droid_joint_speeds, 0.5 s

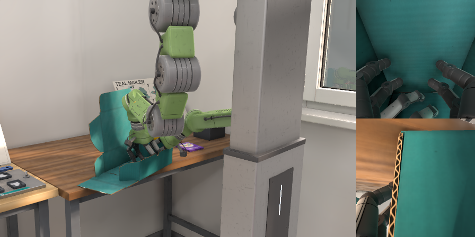R joints -19 -47 42 83 -4 -32 -69, 450 -96 836, 77 16 -62, -23 97 -4, 5, tips 19 -16 144, 18 5 142, -18 5 142, -18 -16 144. L joints -25 -13 32 78 47 -107 -111, 411 -22 822, 5 -26 -96, 99 17 1, 74, tips 18 41 146, 18 -49 146, -18 -30 145, -18 30 146. Torso joints 785. Base. Camera -719 1043 1324, 66 -72 -21, -74 -67 2

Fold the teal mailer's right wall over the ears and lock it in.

[-0.02, -0.08, 0.15, 0.01, 0.09, -0.11, -0.11, 1.00, 0.000, 0.000, 0.000, 0.000, 0.000, 0.000, 0.000, 0.000, 0.000, 0.000, 0.000, 0.000, 0.00, 0.01, 0.03, 0.00, 0.02, -0.05, 0.02, 0.54, 0.000, 0.009, 0.001, 0.000, -0.012, 0.001, 0.000, -0.013, 0.001, 0.000, 0.013, 0.001, 0.000, 0.001, 0.000, 0.000]
